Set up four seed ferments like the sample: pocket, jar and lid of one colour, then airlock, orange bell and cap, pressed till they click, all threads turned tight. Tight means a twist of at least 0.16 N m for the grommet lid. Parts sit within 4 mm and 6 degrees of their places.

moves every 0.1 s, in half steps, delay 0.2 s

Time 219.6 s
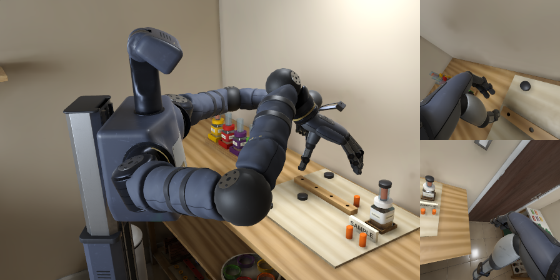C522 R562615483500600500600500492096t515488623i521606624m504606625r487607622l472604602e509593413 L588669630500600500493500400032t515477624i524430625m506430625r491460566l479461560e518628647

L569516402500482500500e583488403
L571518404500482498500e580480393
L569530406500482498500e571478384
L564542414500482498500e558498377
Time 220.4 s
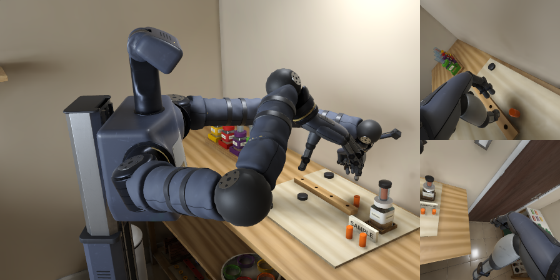C522 R562616482500600500600500492096t515488623i521606624m504606625r487607622l472604602e509593413 L614685593499600500519500402032t515477624i524430625m506430625r491460566l479461560e546627600

L502534502
hold
hold
L500498500500498500500
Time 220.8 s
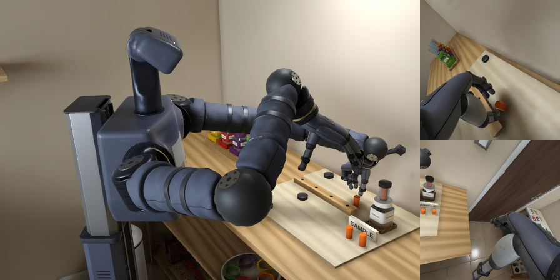C522 R562615483500600500600500492096t515488623i521606624m504606625r487607622l472604602e509593413 L615693592500600500522500402032t515477624i524430625m506430625r491460566l479461560e546631593

hold
hold
L498512500t500495500i500504500m500504500
L500524498i500505500m500505500
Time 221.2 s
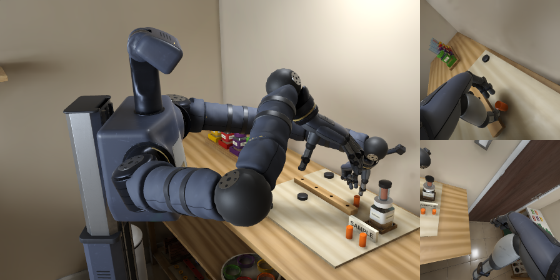C522 R562615483500600500600500492096t515488623i521606624m504606625r487607622l472604602e509593413 L615693592500600500522500403032t515477624i524430625m506430625r491460566l479461560e546631593

L500530498t500495500i500505500m500505500
L500528500t500495500i500505500m500505500
L500522500t500496500i500505500m500505500
L500514500t500496500i500505500m500505500
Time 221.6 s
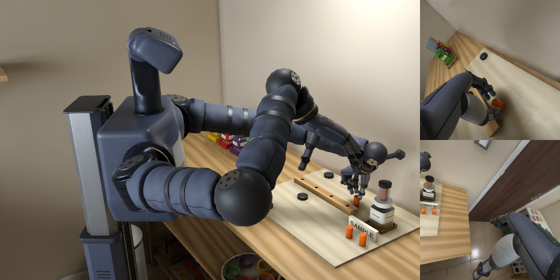C522 R562615483500600500600500492096t515488623i521606624m504606625r487607622l472604602e509593413 L615698592500600500523500403022t515471624i524435625m506435625r491460566l479461560e546633591

Lt500495500i500505500m500505500
Lt501500500i500501500m500505500
Lt501497499i499502499m500501499
Lt501492497i499504498m500502498r499500499l500500499
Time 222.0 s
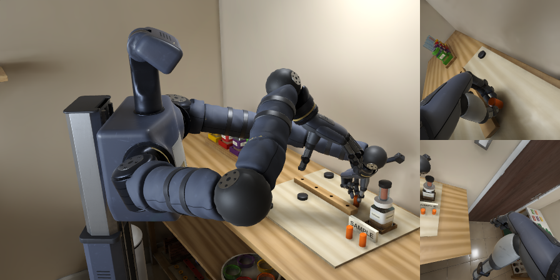C522 R562615483500600500600500492096t515488623i521606624m504606625r487607622l472604602e509593413 L615700592500600500522500403014t515469625i524439626m506441626r491460566l479461560e546635589

Lt501487496i499505498m500503498r500500497l500500497
Lt501487496i499506498m500504498r500500497
L498496500t500489497r500500497l501500497
L498478500t500491498i499505499r500500497l501499497
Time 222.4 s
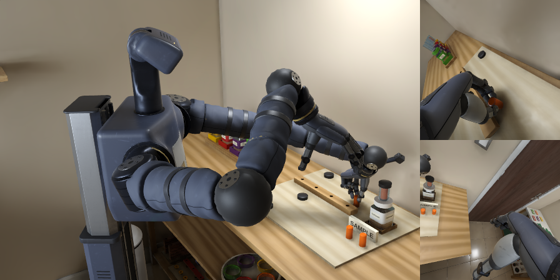C522 R562615483500600500600500492096t515488623i521606624m504606625r487607622l472604602e509593413 L615700592500600500522500403012t515467624i524439625m506441625r490460564l479461558e546635589

L497454506t500492498m500503499r500500497
L492430521t501493498r500500497l500500498
L482416539m500502499r500500497l500500498
L470420564t501493498r500499498e481460601
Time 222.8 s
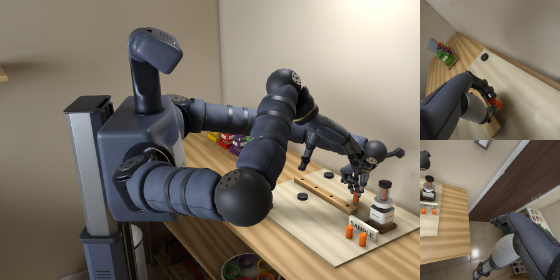C522 R562615482500600500600500492096t515488623i521606624m504606625r487607622l472604602e509593413 L615691593500600501522500403013t515468624i524439626m506441625r491460560l479460554e546631597

L460434583i500504499l500499499e470462610
L453450596t501494499r499498500e458466611
L451462600e455466600
L450470602e449472592
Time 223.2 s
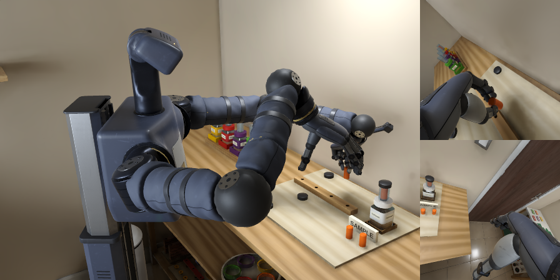C522 R562615483500600500600500492096t515488623i521606624m504606625r487607622l472604602e509593413 L607677610500600500522500403013t515468624i524439626m506440625r490459558l479459553e540623620

L450476602e440482587
L448476604e436486580
L448476604l500500501e435486572
L446476601
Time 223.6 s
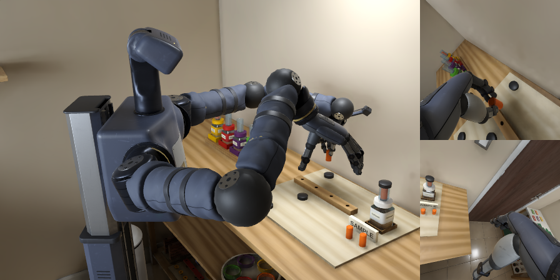C522 R562615483500600500600500492096t515488623i521606624m504606625r487607622l472604602e509593413 L596671632500600500522500403013t515468625i524439626m506440625r490458558l479459553e528618639

L443476599
L441474599
L437476597
L435476594
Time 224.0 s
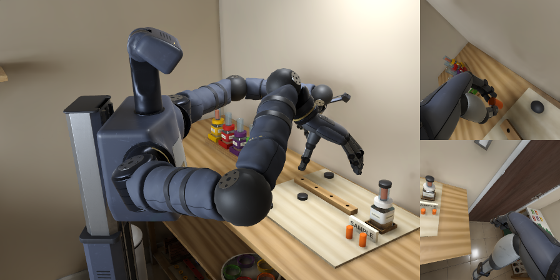C522 R562615483500600500600500492096t515488623i521606624m504606625r487607622l472604602e509593413 L584666654500600500522500403013t515468625i524439626m506440625r490458559l478459553e512616653

L433476592
L429474592
L426474588
L424476585
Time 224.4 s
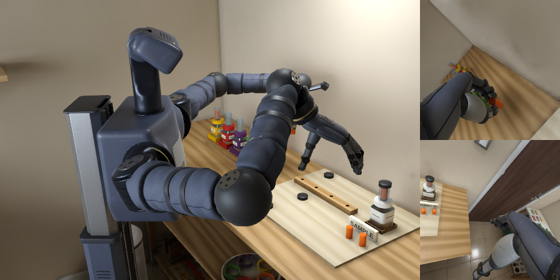C522 R562615483500600500600500492096t515488623i521606624m504606625r487607622l472604602e509593413 L569661675500600500522500403013t515468625i524439626m506440625r490458559l478459553e495615662

L422476585
L420476583
L416476579
L415476576
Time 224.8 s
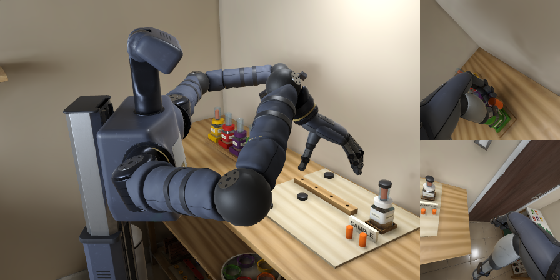C522 R562615483500600500600500492096t515488623i521606624m504606625r487607622l472604602e509593413 L552655693500600500522500403013t515468625i524439626m506440625r490458559l478459553e477615666

L415474576
L415476576e434506500
L413476576e440510498
L413478576e444508493
